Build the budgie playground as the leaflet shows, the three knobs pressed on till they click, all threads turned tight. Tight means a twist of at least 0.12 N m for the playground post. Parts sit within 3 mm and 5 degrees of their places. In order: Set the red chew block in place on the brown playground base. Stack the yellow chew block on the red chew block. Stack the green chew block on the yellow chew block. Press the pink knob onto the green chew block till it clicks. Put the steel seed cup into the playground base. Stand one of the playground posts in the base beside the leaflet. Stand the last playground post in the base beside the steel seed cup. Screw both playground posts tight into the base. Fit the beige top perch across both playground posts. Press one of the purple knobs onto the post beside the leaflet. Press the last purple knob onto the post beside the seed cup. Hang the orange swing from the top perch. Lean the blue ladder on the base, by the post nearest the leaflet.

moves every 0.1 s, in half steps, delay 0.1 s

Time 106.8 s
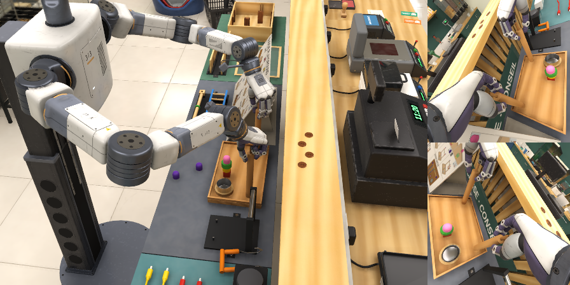C540 R528725500500600499581501558018t515531625i524564626m506564626r490540565l479539559e456660426 L539725557500600501440500580019t515470625i524437626m507436626r490460566l479461559e473685638

R501500498502432501500t500506498i499497499m500497498r500500498l500500499 L502500501500432500500t500492497i499503498m500503498r500499498l500500498
R500500500500440500500t500511497i499496499m500496498r500500497l500500497 L500500500500438500500t501490497i499505498m500504498r500500497l501500497
R500498500500480500500t500512496i499494498m500494498 L502500501500480500500t502488496i499507498m500505498
R499500502500526500500t500510497m500495498r500500497l501500497 L502500501501528498500t503483494i499509497m499508497r500500497l501499498
R499500502500558500500t500508497i499495498r500500497e491494488 L500498503500560500500t503482494r500500497l500500498
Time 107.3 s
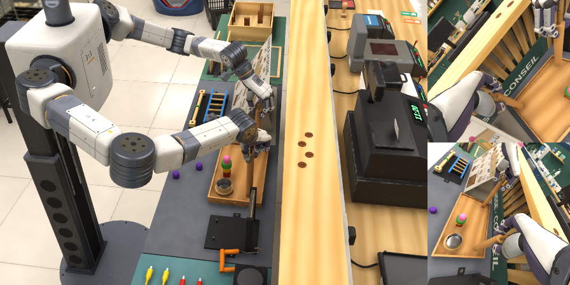C540 R529725500500600500554500584015t515533624i524563625m506563625r490540563l479539557e456662427 L539726557500600500414500551015t515468624i524438625m506437625r490460563l479461556e469695634

R498500503500570500500i499496499l501501498e487514488 L500498503500570500500t501481494i498510497m500508497l500500498
R499500502500574500500t502510497i499496499r500500497l500500498 L500500500500574500500t500482494r500500497l500500498e518466506
R500500500500582500500t503514496i499494499m499494498l500500498e502520507 L502500501500582500500t500484494m500507497l500499498e528460496
R500498500500588497500t503516495i499492498m499492497r500501497l500500498 L502500501500588500500t499486496i499509498m500506498r500499497l500499498
R502498501500596497500t502517494l500501498 L502500501500596500500t499487496l500499498
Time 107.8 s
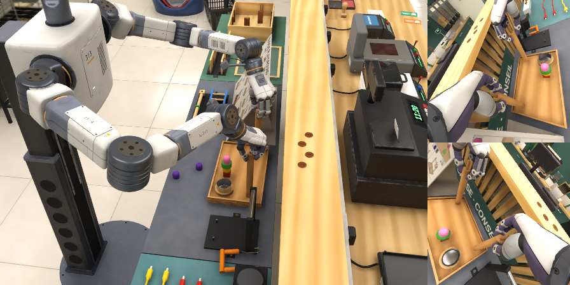C540 R528726500500600500596500528014t515534624i524563625m506563625r491540559l479540553e455665427 L540726558501600501470499595014t516467624i524438625m506438625r490460559l479460553e474687634

R502498501500606500500i499490497m500491497e536518552 L503500500502604501500i499509497
R502498501500612500500t501513496i499492498m500492498r499501499l500501499 L503500500502610501500t499488496i498508497m500505498r499499499l500499499
R502498501500614500500t502514495i498492497m500492497r499501499l500501499 L501500498500614500500t499490497i498507498r499499499l500499499
R502498501498602499500t501508498i499496499m500496499e542516581 L500500500500602500500t500495498i499503499m500502499
R500498500497582500500t500501500i500501500m500501500r501499500l500499500 L500500500500582500500t501500500i501500500m500500501r501501501l500501500
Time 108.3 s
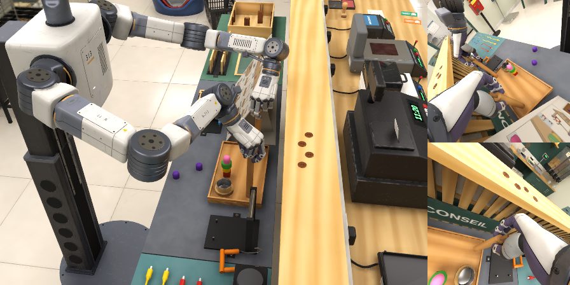C540 R529726501500600501584500446014t515533624i524562625m506562625r490542557l478541551e463670440 L540725557500600500552500586014t516467624i524438625m506438625r490458557l478458551e484682618

Rt500499500i500503500m500503500r501499501l500499501 Lt500502500i501498500m500498500r501501501
R500500500499492502500t500497500i500505500m500504500 L500500500503490500500t500504500i500496500m500496500
R498500499500442500500i500503500 L499500502503442500500m500496499
R498500499502410501500e465480424 L499500502500410500500m500498500e458534596
R498500499502394501500r500500501 L499500502498394499500t499502500i500498500r499500503l501501503
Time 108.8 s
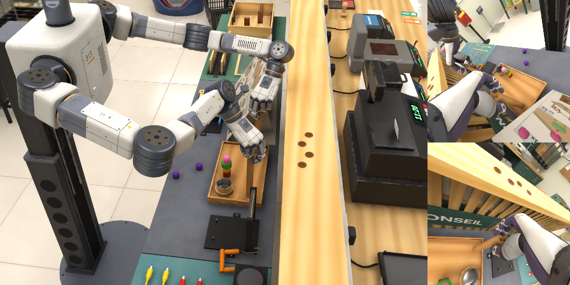C540 R529726501500600500588500453022t515529624i524566625m506566625r491541558l478540552e464670441 L540726558500600501544499590023t516472624i524434625m506433625r491459558l478459551e485682617

R498500499500388500500t500499500r500499502l500500502e453476420 L497498500498390499500r500501504
R498500499500390500500t500498500i500501500r499501505 L497500500498392499500l501501506
R498498499500400500500m500501500r499500504l501499505e467472450 L498498499498402499500m500499500r500500505
R498500499502408501500t501504500i499495500m500495500r499500506l501499506e481464468 L498500496498410499500t500496500i499505500m500504500r499500505l500500505e462528537
R501500498503416500500i499495500e492460481 L500500497498416499500e464550511
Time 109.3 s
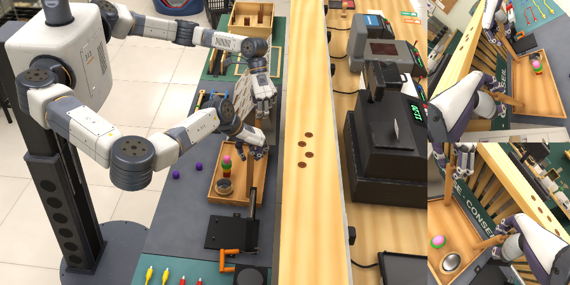C540 R528725500500600499595501533024t514527624i524567625m506567625r490541562l479540556e456665428 L540725558500600502465499594025t515473624i524432625m506433625r491460563l479461557e475686634

R503500500503424500500i500495500m500498500r500500503 L498500499498422499500i500505500m500504500e468562489
R503498500503428500500i500499500m500499499 L500500500498428499500t500497500i500503500m500503500
R500498500502432501500t501508497i499496498m500496497r500500498l500500498 L500500500500432500500t500494499i499504499m500504499r500499499l500500499
R500498500501438498500t501515494i498493497m500492496r500500497 L500500500500438500500t501484495i498508497m500508496r500500497l500500497
R500500500501458498500t501515495l501500497 L500500500500458500500t502480492i498511496m500510495l501500497
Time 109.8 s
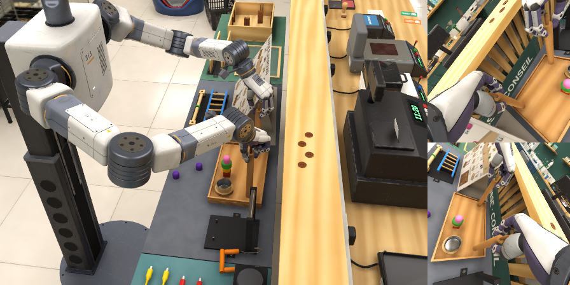C540 R529725500500600500552500586015t516533623i523563625m506563624r490540564l479539558e456663427 L539725557500600500413500549015t515468624i524438625m506438625r490460565l478461559e468698632

Rt501517494i499491497m500491497r500500497l501501497 Lt503483494i499509497m500508496r500500497
R499498502500496500500t500517494r500500497 Li499510497m499509497r500500497l501499498
Rt500513496i499493498m500493498l500500498 Ll501500498
Ri499494498m500494498r500500497l500500498 L500500500500500500500t502484495i498509497m499508497r500500497l500500498
R499498502500512500500t500512496l500500498 L500498500500510500500t502486496i498508498m500506498r500499497l500500498
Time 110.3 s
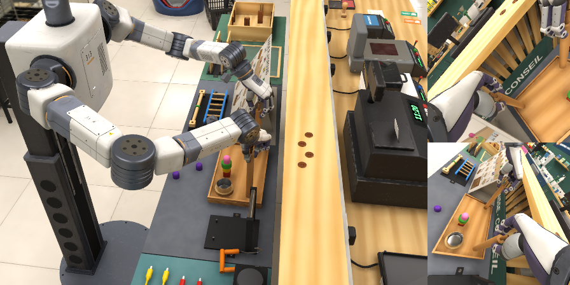C540 R529725500500600500545500590014t516533623i523562625m506562625r490540561l479540555e456664428 L539725557500600501409500542014t515467623i524439625m506439625r490460561l479460555e468698631

R498498503499534502500t499512496r500501497l500501498 L503498500500534500500t502487496l500500498
R496498502499554502500i499495499m500495498l500501498 L503496500499556502500i498507498m500505498r500499497l500499498
R496498502500566500500r500501498e493490490 L503496500499566502500t501488497m500504499r500499498l500499498
R499498502500572500500t503514496i499495499m500493497r500501499l500501498e492510494 L503498500498572499500t501489497i499506498m500503499r500499498e510486500
R499500502500580500500t504515495i499494498m500491497r500501499 L502498501498578499500t500490497r500499499l500499499
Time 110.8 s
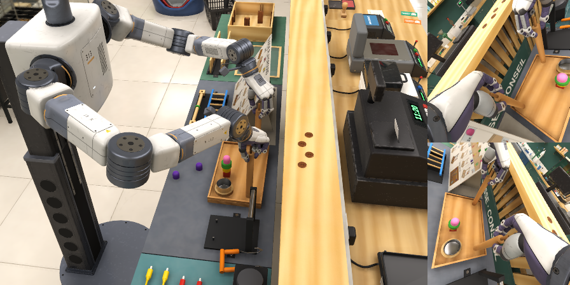C540 R528725500499600500575501566014t513533623i523562625m506564625r490541557l478541552e455661426 L540725557499600501432499573014t516468624i523438625m506440625r490459557l478459552e469695633

R499498502498586499500t504516494i499493497m500491496 L502498501500584500500t500491497i499506498m501502499r500499499l500499499
R500498503498592499500t503515495r499501499 L502498501500592500500i499505498m501501499r500499499
R500498503498602499500i499493498r499501499 L503498500500602500500t499492498
R502498501498610499500e542520564 L501498498500608500500i499506498m500502499
R502498501498612499500 L501498498500612500500t499490497i499508498m500504498
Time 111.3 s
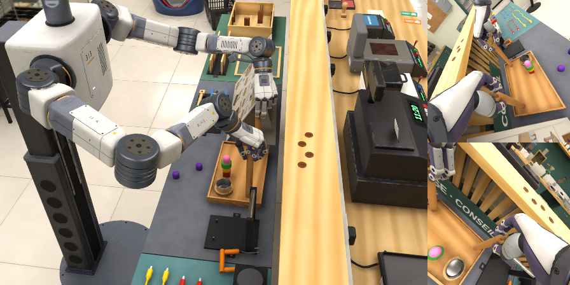C540 R528726501499600500600501492014t514534623i524562625m506563625r490542556l478542551e458666431 L540725557500600500505500600015t517468624i524437625m506439625r490458556l478458551e476691626

R502498501498610499500t502512496i499495498m499493497e547516585 L500498500500610500500t499491498i499506499m500503499
R500498500498594499500t501504499i500498499m500498499 L500498500502594501500t500497499i499502499m500501499
R500496500497568500500t500499500i500501500m500501500 L500498500502568501500t500502500i500499500m500499500
R498496499499518502500t500497500i500504500m501503500 L499498502502516501500t500504500i500497500m500497500
R497498500499466502500m500503500 L496498502503466500500t500504500i500497500m500496500
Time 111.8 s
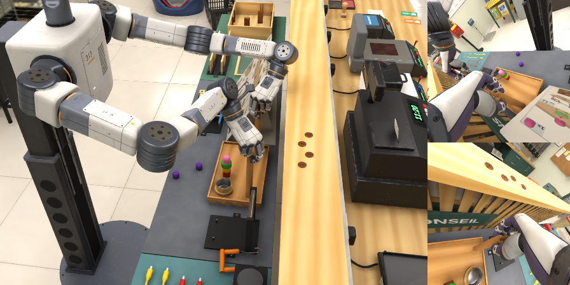C540 R528725501500600500567500425017t514531624i524563625m506564625r490543556l478542551e468670448 L541725557500600499573501569017t516469624i524435626m506438625r490458556l478458551e488680605

R498500499500424500500i500502500e474482438 L496500505503424500500m500497500
R500500500500402500500m500501500 L495500504500402500500m500498500r500500501
R500500500500390500500t500498500r500499504l500498504 L495500504500390500500t499501500r500502503l500500503
R500500500500388500500e455478429 L496500502498390499500t499501500m500499500r500502506l501502505e442536591
R500500497502396501500r500499504 L497500500498398499500r500500504l500501503
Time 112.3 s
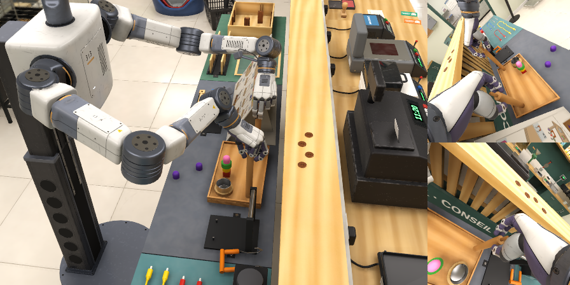C540 R528725501499600499599501490022t514529623i524566625m507567625r490542558l478541553e461667435 L540725558500600501507499600024t516472624i524432626m506434625r490459558l478458553e480689622

R500500497502404501500t501498500i500501500r500499503l501499502e476468462 L498500499497404500500r500500504l500500502
R501502498502412501500t501502501i500497501m500496501r500499506l501499505e488464479 L498500499497412500500t499497500i499507499m500504500r500500505l501501505
R501500498503420500500 L498500499498420499500
R503500500503426500500i500496500m500496500 L498502499500426500500i500505500m500504501
R501500498503430500500t500501500 L500502500500430500500t500497501i500499500m500499500
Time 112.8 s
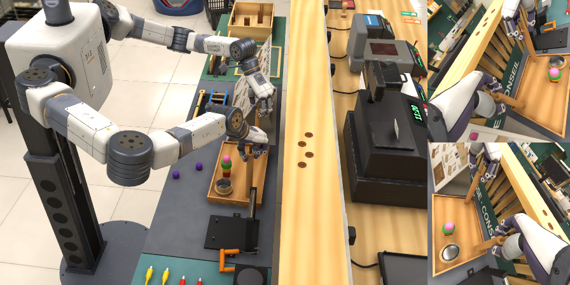C540 R528725501499600499577501563019t515530624i524563626m507564626r490540565l479539559e456660426 L539725557501600500435500576019t515470624i524437625m506436625r490459565l479461559e470693634

R503498500501434498500t501508498i499496499m499496498r500500499l500500499 L500502500499434502500t500499500i499502499m500502499
R502500501500458500500t501515495i498493498m499493497r500500497l501500497 L500500503500458500500t501493498i499505499m500505498r500500498l500500498
R500500503500504500500t501517494i498492497m499492496e500488497 L502500501500506500500t502487495i499509497m499508497r500500497
R499500502500544500500t500517494i499491497m500493497r500500497l501501497 L500500503500546500500t502486495i499509497m499508497l500500497
R499498502500564500500r500500497l501501497e492474487 L500500503500564500500r500500497l501500497
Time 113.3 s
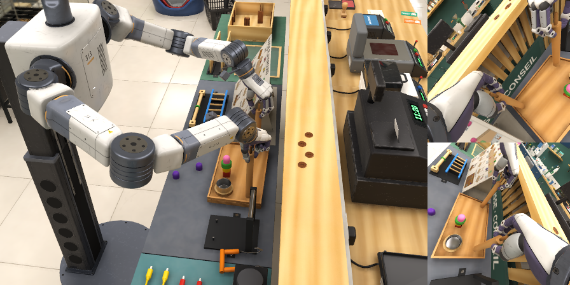C540 R529725500500600500557501582014t515532624i523561625m506561624r490540563l479539557e456662428 L539725557500600500417500555014t516467624i524438625m506438625r490459564l479461558e469696633

R499500502500572500500t501518494m500492497e494510495 L500498503500570500500t501484495i498510497m500508497r500500497
R499500502500576500500t503517495r500501497l500500498e496534502 L500498500500576500500t500483495i498512497l501499498
R499498502500584500500 L500500500500584500500r500500497l500500498
R500498503498590499500t504515495i498494498m500493497r500501497l500501498 L500500500500590500500t500485495i498511497l500500498
R500500503498600499500t503514496m500493498 L502500501499600502500t501487495i498509497m500507497r499500497l500500498
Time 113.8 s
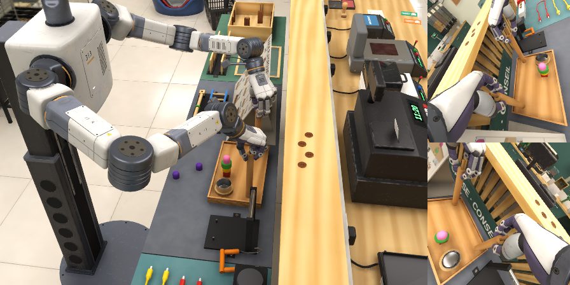C540 R528725501499600500596501529014t514532624i524560625m506562625r490541559l479540553e455664427 L540725557500600501468500595013t515467624i524438626m506438625r491460560l479460554e472691633

R500498503498608499500t503512496m500494498r500501498 L502500501500608500500t500489497i498508498m500506498l500499498
R500498503498612499500i499494498l500501499e547518577 L500500500500610500500t500491497i499507498m500505498r500499498
R500498503498612499500t502509498i499496499m500495499 L500500500500610500500t500493498i499505498m500504499r500499499
R499498502499594502500t501504499i500498499m500498499 L500500500500594500500t500497499i500502499m500501499
R499498502499570502500t500499500i500501500m500501500r500499501l500499501 L499500502500570500500t501500500i500499500m500499500r500501501l500501501
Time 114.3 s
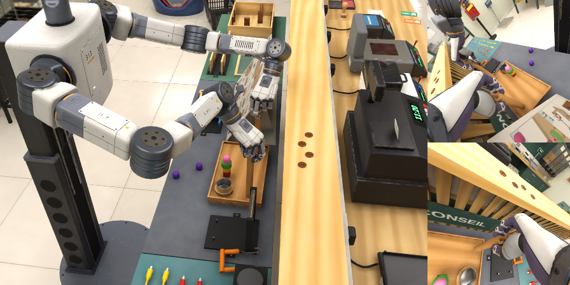C540 R529725501500600500581500441015t514531624i524561625m506562625r490542557l478541551e465670442 L540725557500600500557500582015t515468624i524438625m506438625r490459557l479459552e485683614

R499498502499522502500t500498500i500503500m500503500e510500523 L499498502501522498500t500502500i500497500m500497500
R497500500499472502500t500497500i500504500m500504500 L499500502501470498500t500503500i500495500m500496500
R496500499499428502500 L498500503501428498500i500496500
R497500500499402502500t501498500i500502500e465480424 L498500503500402500500i500497500r500500501
R498500499500390500500i500502500r500500503l500500502 L499500502500388500500t500502500m500499500r500500502l501501502
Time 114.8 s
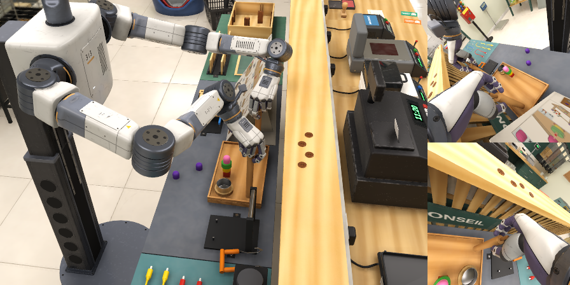C540 R529725501499600499591500459023t513528624i524565625m506567625r490541558l478540552e463669440 L540725558500600501538499592023t515472624i524433625m506434625r490460558l478460553e483685617

R498500499502388501500t501499500r500500504l501499505e455476424 L500500500497386500500
R497500498502394501500r500499503 L498498499498394499500r500500502
R500500497502400501500i500501501r500500502l500500503e471470456 L498498499498402499500r500500502l500500502
R501502498502408501500t501504501i500497501m500495500r500500505l500500503e486460475 L498500499498410499500t500496500i500505500m501504500r500500506l500500505e465522534
R504498498503418500500t501504500 L500500500497418500500e470530513
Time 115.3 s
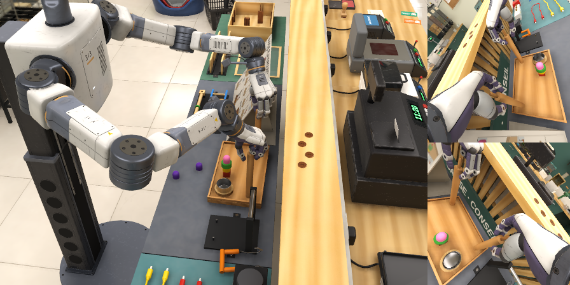C540 R528726501499600499592502540025t514527624i524567625m506567625r490541562l478540557e456664427 L539725558500600501458499591025t515473624i524432625m506433625r491460561l479461556e473692632

R504498498503424500500t501505500i500495500m500495500r500500503 L501500498497424500500i500505500m500504500
R501500498503428500500t500502499i500498499m500499499 L500500500500428500500t500499500i500501500m499500500
R500500500503432500500t500508498i499496499m500497498r500500498l501500499 L498500499500432500500t501496499i499503499m500503499r500499499l500500499
R499500502500462500500t501514496i499494498m500495497r500500497l501500497 L500500500500462500500t502487496i498507497m500506497r500500497l500500498
R500498503500510500500t501513496 L502500501500510500500t502479492i498511496m500511495l501500497
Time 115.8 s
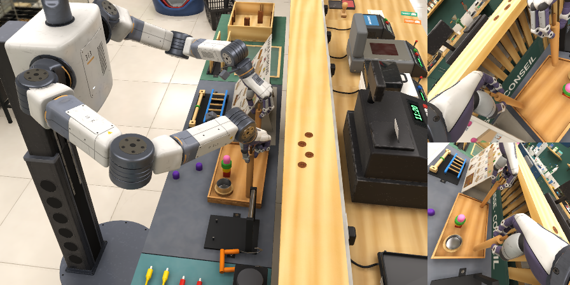C540 R529725500499600500551500586016t516531624i524562625m506563625r490541565l479539559e456663427 L539725557500600500413500548017t515468624i524437625m506436625r491460565l479461559e468698632

R499498502500548500500t500511497m500494498r500500497 L500500503500548500500t502481493r500500497
R499500502500566500500r500500497l500500498e493492490 L500500503500568500500t502480493i499511497m499510496r500500497l501499497
R499500502498572499500l500500498e492518494 L500498503500574500500i498511497
R499500502498580499500r500500497l500501498 L502500501500578500500r499500497l500500498
R502498501500586500500 L502500501500586500500t500482493r499500497l500500498
